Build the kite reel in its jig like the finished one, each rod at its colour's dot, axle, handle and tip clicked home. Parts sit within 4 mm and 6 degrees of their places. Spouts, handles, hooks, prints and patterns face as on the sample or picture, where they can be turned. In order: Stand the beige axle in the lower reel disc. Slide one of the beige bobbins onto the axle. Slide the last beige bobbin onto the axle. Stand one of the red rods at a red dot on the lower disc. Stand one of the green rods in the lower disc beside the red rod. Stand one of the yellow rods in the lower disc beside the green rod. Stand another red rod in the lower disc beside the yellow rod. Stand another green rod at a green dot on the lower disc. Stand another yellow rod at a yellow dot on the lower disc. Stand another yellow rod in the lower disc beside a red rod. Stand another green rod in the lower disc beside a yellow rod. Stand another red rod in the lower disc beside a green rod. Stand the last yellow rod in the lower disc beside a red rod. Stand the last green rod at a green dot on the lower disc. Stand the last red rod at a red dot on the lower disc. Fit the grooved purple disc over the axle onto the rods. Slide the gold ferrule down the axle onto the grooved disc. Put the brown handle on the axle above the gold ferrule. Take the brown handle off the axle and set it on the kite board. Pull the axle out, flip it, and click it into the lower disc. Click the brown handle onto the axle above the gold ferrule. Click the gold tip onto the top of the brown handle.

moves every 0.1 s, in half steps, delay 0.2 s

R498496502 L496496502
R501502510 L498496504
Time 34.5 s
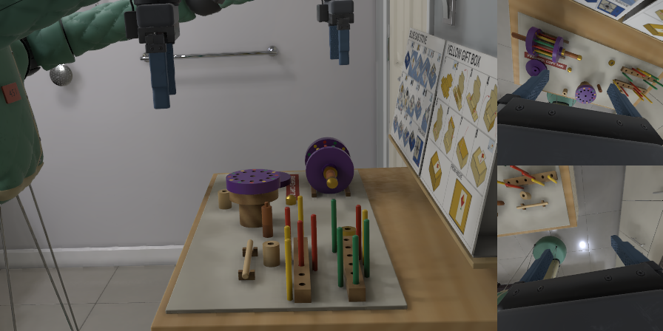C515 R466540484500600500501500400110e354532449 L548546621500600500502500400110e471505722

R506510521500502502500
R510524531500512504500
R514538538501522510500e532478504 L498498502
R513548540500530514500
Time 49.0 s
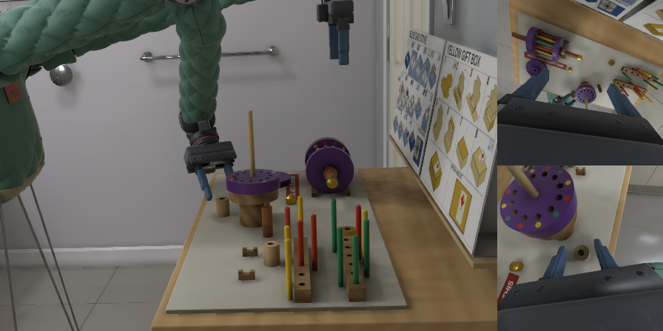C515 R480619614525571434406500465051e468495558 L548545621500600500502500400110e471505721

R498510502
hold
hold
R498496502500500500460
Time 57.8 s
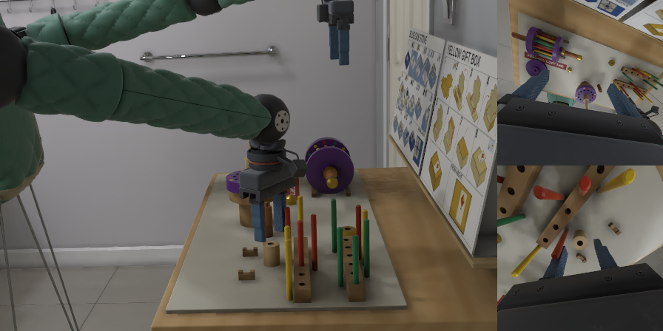C515 R503615542500600500437500423051e407521467 L548546621500600500502500400110e470505722

hold
hold
R498512502
R498526502
R498532502
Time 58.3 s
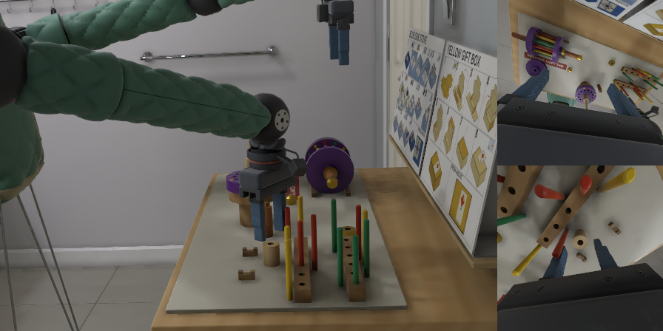C515 R503615542500600500437500423051e408522467 L548546621500600500502500400110e470505722

R498530500e523508513
R498518500
hold
hold
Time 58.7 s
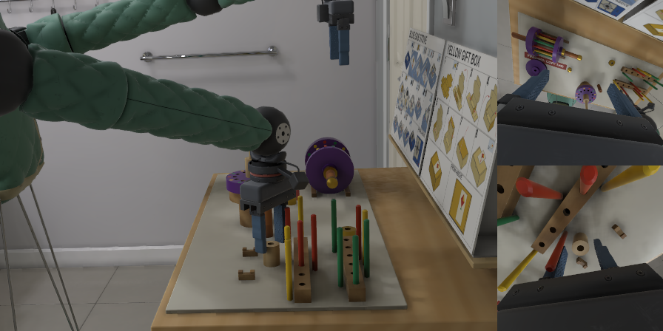C515 R503622542500600500437500423051e409523468 L548546621500600500502500400110e470505722

R498496502500500500460
R498496502500500500460
R498496502500500500460
R498496502500500500470
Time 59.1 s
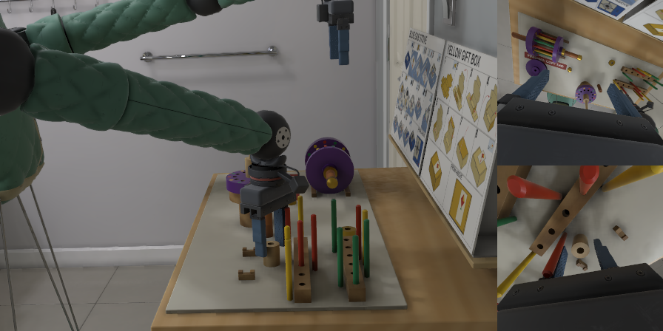C515 R503622542500600500437500423040e409523468 L548545621500600500502500400110e470505722

R498494502
R498480502
R498462504
R497432508
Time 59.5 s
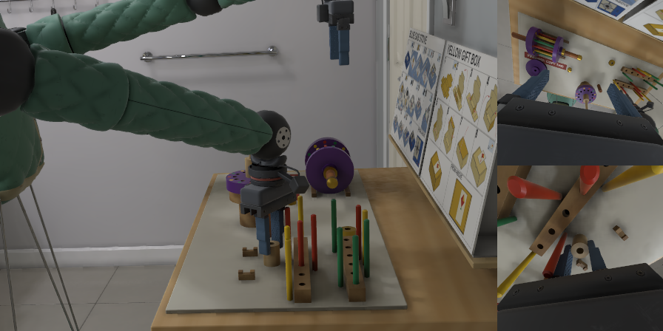C515 R503622542500600500437500423029e409523467 L548546621500600500502500400110e470505722

R497408512e498474502
R495392522e505464509
R492392531e509464511
R491394543e516466516
